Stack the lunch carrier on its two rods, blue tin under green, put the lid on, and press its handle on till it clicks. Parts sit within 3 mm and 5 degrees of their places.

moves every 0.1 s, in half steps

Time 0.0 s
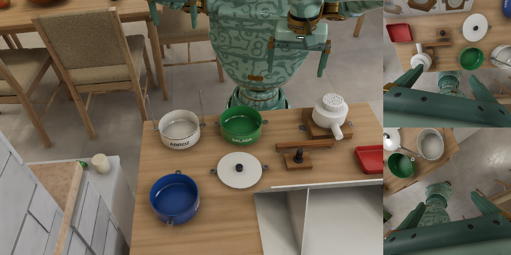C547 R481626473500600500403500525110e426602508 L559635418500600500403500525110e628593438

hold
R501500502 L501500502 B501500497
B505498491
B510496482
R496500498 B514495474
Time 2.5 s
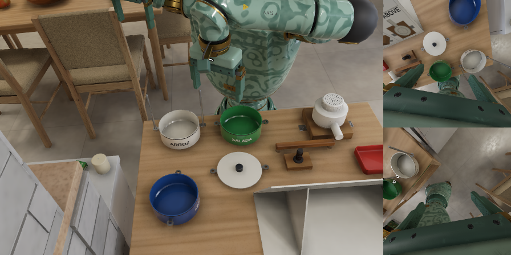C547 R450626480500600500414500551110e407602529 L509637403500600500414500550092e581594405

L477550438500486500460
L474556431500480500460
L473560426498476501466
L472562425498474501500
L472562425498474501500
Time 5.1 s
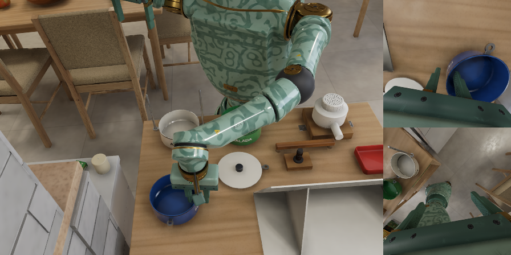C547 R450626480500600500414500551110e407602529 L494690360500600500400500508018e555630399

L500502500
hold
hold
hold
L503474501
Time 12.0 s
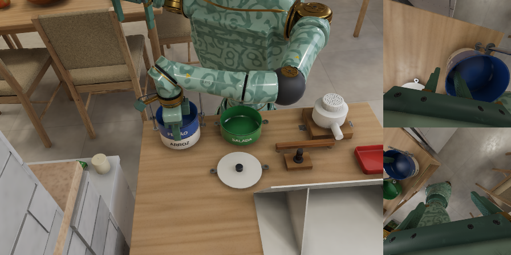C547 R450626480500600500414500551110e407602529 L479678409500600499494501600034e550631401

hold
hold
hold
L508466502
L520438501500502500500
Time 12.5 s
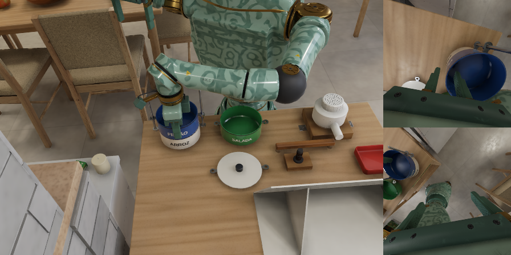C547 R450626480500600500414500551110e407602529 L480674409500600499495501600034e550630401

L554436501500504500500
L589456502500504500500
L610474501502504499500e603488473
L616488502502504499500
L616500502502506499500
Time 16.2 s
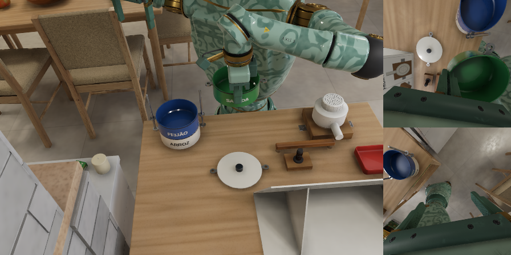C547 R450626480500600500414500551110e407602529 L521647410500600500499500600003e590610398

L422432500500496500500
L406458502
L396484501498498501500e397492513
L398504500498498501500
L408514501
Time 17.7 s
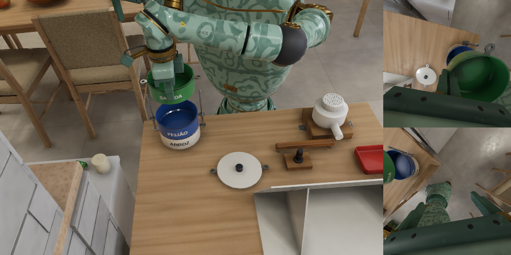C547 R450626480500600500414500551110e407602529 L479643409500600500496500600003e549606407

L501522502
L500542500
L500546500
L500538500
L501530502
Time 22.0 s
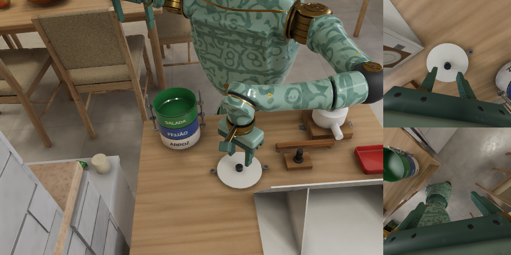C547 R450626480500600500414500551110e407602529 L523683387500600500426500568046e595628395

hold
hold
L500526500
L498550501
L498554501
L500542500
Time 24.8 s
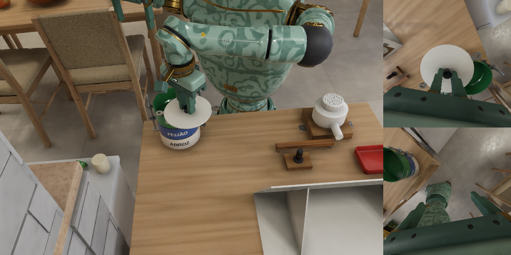C547 R450626480500600500414500551110e407602529 L488649407500600500426500568020e559604404

L459464577
L466474570
L472488558
L480502548
L491514528
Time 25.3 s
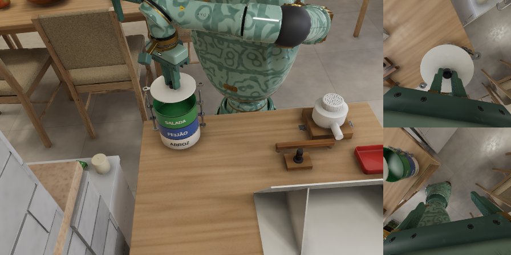C547 R450626480500600500414500551110e407602529 L479644424500600500426500568020e549597411

L498520511
L501516502
L500506500
L500500500
hold
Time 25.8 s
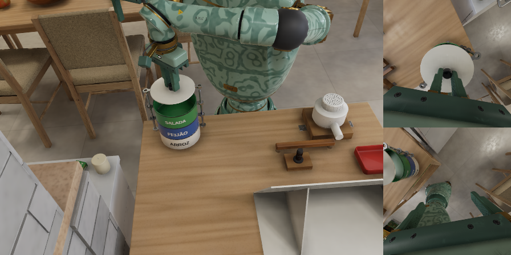C547 R450626480500600500414500551110e407602529 L478647425500600501426500568020e549599410

hold
hold
L500502500502500499500
L500508500
L500512500
L501512502
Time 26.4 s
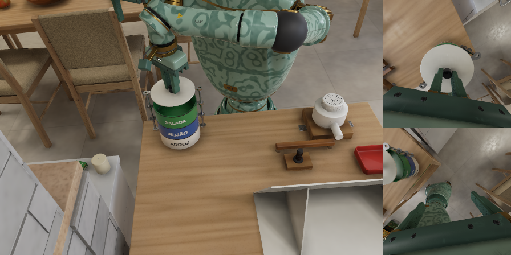C547 R450626480500600500414500551110e407602529 L478649425501600501426500568020e549600410

L501512502
L501512502
L500512500
L500512500e498514494
hold
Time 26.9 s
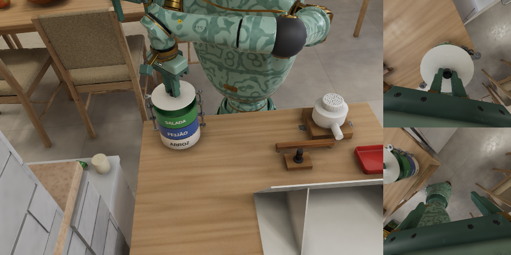C547 R450626480500600500414500551110e407602529 L478653425501600501426499568020e548603409

L503502501
hold
hold
L501510502
L501524502
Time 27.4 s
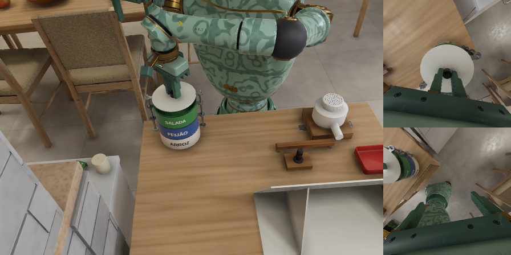C547 R450626480500600500414500551110e407602529 L478654425501600501426500568020e548604408

L501526502
L501518502
L500510500
L500506500500500500526
hold
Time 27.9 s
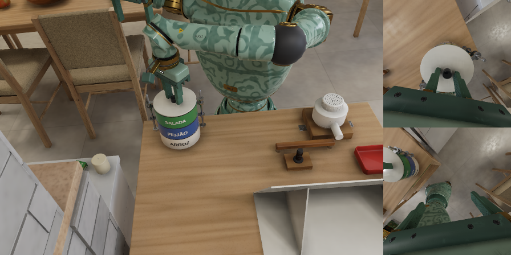C547 R450626480500600500414500551110e407602529 L478658425501600501426500568045e548606407

L501500502
hold
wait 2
L503466501
L509434499
L540432491
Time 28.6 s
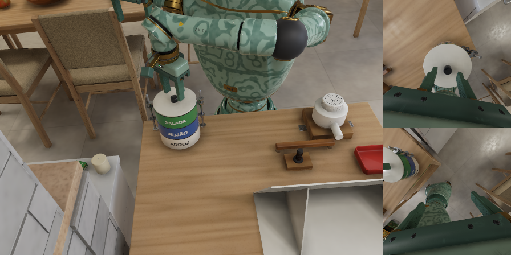C547 R450626480500600500414500551110e407602529 L479652425500600501426499568046e549602409

L576454484500500500481
L601484477
L609508475500504500500e603510465
L609524478499514498500e599526468
L606530480501526497500e595536473
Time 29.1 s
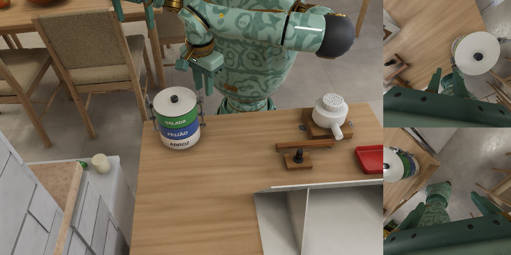C547 R450626480500600500414500551110e407602529 L503648419499600500429499571027e573601402

L604532479501534497500e596546477
L601530477501538497500e599546485
L600530479501538497500
L600532479502540499500
L600530479500540500500
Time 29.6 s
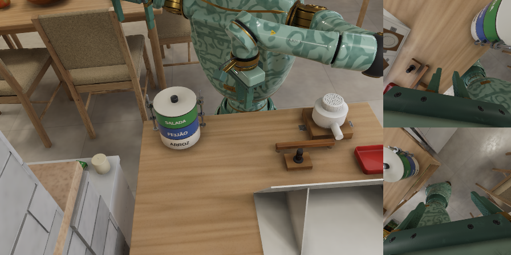C547 R450626480500600500414500551110e407602529 L530656414500600501457499590027e600613399

L603532480499540498500
L601530481499540498500
L600532479501538497500
L602538478501532497500
L599546478499524498500
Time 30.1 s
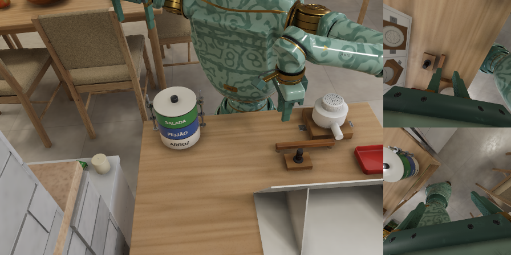C547 R450626480500600500414500551110e407602529 L556665408500600500489500599027e627626409

L588556483499514498500
L571566487
L543564492
L519556496
L507536500
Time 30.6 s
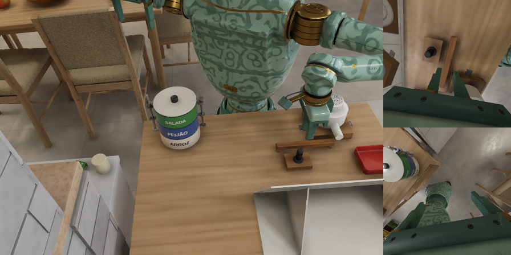C547 R450626480500600500414500551110e407602529 L571681405501600500495500600027e641633421

L503516501
hold
hold
hold
L498526501
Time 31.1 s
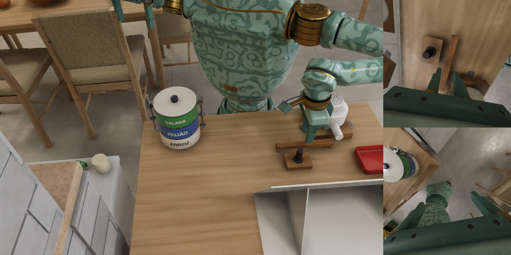C547 R450626480500600500414500551110e407602529 L572684404501600500495500600027e641634422

L499552503
L499554503
L501542502
L500524500
L500508500501500502473
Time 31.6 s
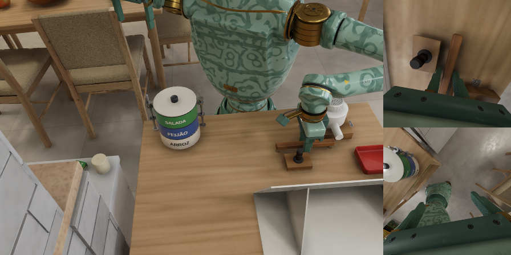C547 R450626480500600500414500551110e407602529 L571695405501600500495500600022e641636421

hold
L501500502
hold
L501502502
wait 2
L500496500
L498490501
L487488499
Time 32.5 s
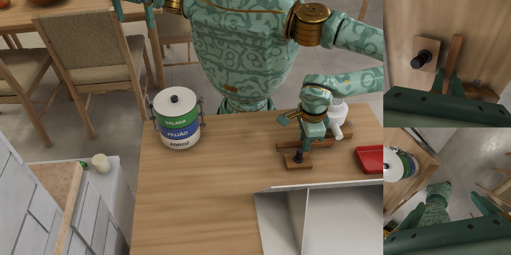C547 R450626480500600500414500551110e407602529 L571694405500600501495499600017e641636421

L474486498
L479466498
L489440498
L486418505
L471408508
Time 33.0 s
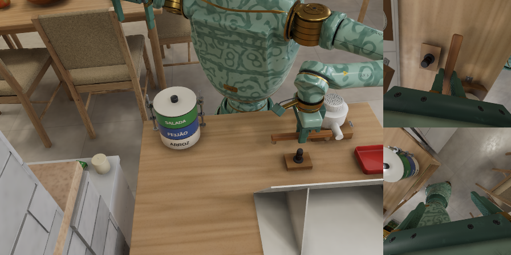C547 R450626480500600500414500551110e407602529 L567682405500600500495500600017e638634417

L449414511e446466454
L428426516e424460443
L412440520e407458440
L404452523500500500500e399458446
L401458525e396456455
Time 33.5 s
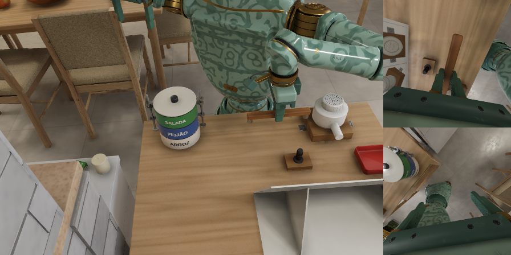C547 R450626480500600500414500551110e407602529 L547664409501600500495500600017e617623403

L399462526
L398464525
L398466525
L398466525
L398464525
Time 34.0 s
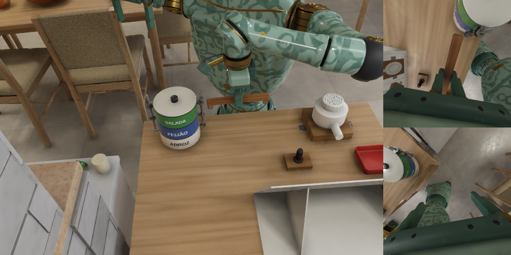C547 R450626480500600500414500551110e407602529 L520654415501600500495500600017e589612397

L398464525
L398466525
L399468523e401480522
L404468523e403484528
L413476522
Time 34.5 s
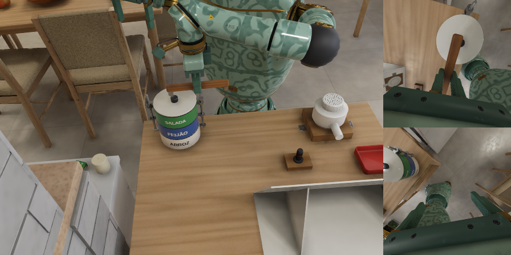C547 R450626480500600500414500551110e407602529 L494645421501600501495499600017e562604403

L422484518
L437496514
L451506510
L470516506
L490522502
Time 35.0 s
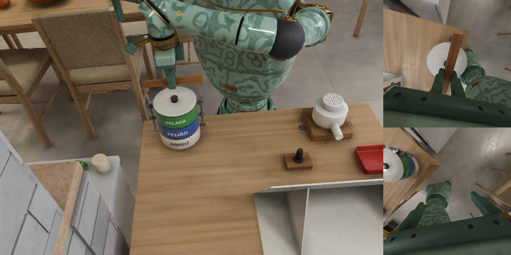C547 R450626480500600500414500551110e407602529 L478645425501600500495500600017e547604409

L500516500
L502506499
L500500500
hold
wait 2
L500500500
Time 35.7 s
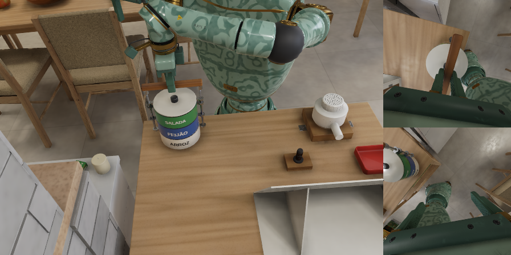C547 R450626480500600500414500551110e407602529 L478647425500600500495500600017e547606408

L500502500
L501504502
L501506502
L501508502
L500508500
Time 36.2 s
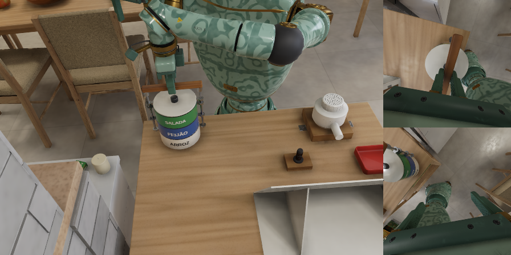C547 R450626480500600500414500551110e407602529 L478649425500600500495500600017e547607408

L500510500
L501510502
hold
hold
hold
L503506501
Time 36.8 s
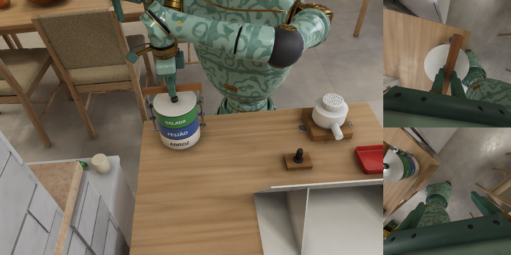C547 R450626480500600500414500551110e407602529 L478651425500600500495500600017e547608407

L503514501
L501516502
L500520500
L500524500
L500528500
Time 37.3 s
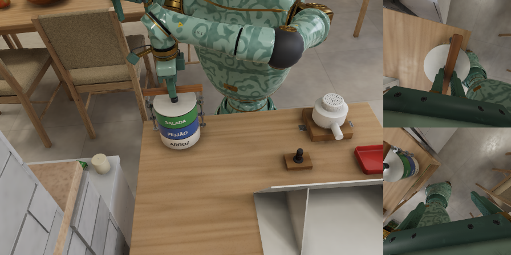C547 R450626480500600500414500551110e407602529 L478652425500600500495500600017e547609407

hold
hold
L503516501
L503506501
L501500502
L501494502
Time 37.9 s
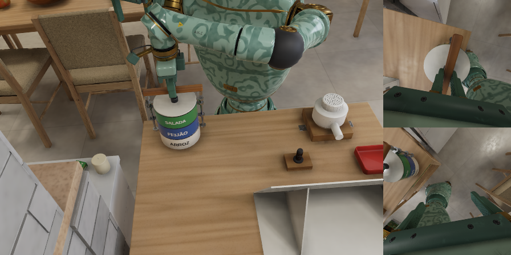C547 R450627480500600500414500551110e407602529 L478652425500600500495500600017e547608407

L501492502
hold
L501492502
hold
hold
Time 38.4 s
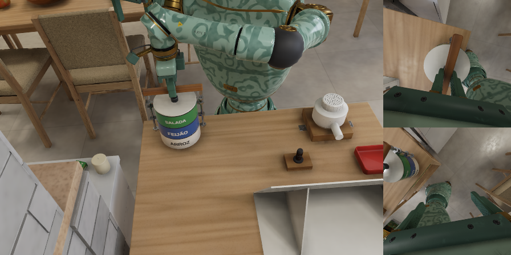C547 R450626480500600500414500551110e407602529 L478652425500600500495500600017e547608407

hold
L501498502
L501500502500500500533
L503500501
hold
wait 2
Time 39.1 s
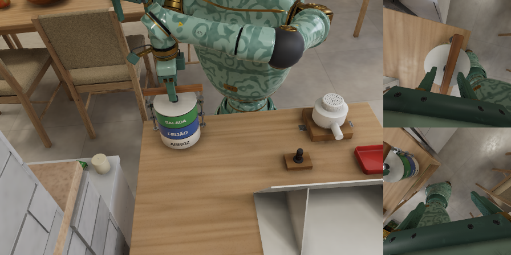C547 R450626480500600500414500551110e407602529 L478652425500600500495500600050e547608407

Le502488503
Le504468512
Le506458515
L500492500e504454519
L500468500e501466516
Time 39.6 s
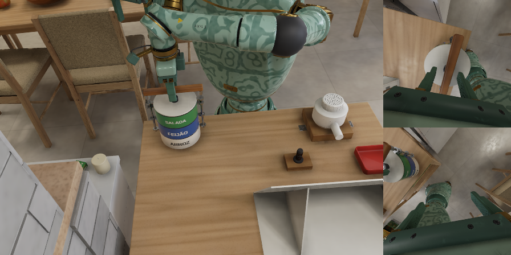C547 R450626480500600500414500551110e407602529 L478652425501600500495500600050e548601410

L501442502
L501426502
L498420501
L499426503e487484516
L498444501498500501500e481522496
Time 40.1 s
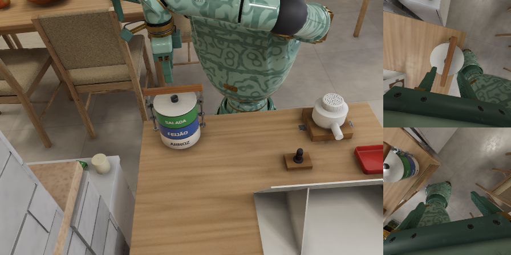C547 R450626480500600500414500551110e407602529 L478633425500600501496499600050e548593415

L499472498e483530490
Le491518494
hold
hold
hold
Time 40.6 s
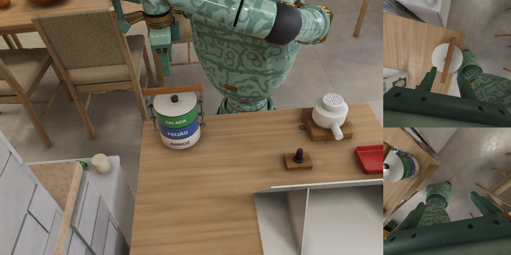C547 R450626480500600500414500551110e407602529 L478630425500600500495500600050e546597413

L502500499
hold
hold
hold
hold
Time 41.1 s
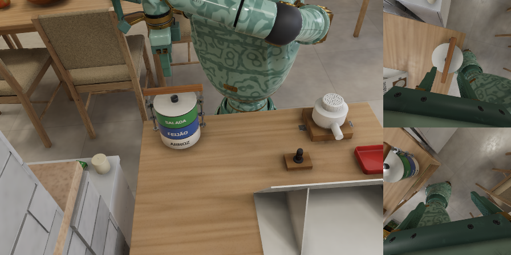C547 R450626480500600500414500551110e407602529 L478630425500600500495500600050e546597413

hold
hold
hold
hold
hold
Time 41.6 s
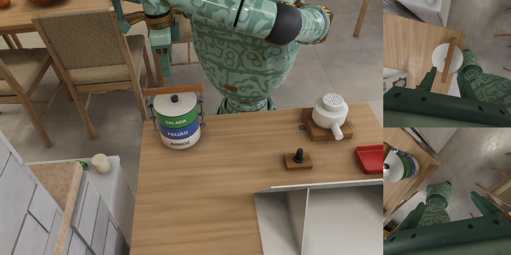C547 R450626480500600500414500551110e407602529 L478630425500600500495500600050e546597413

done
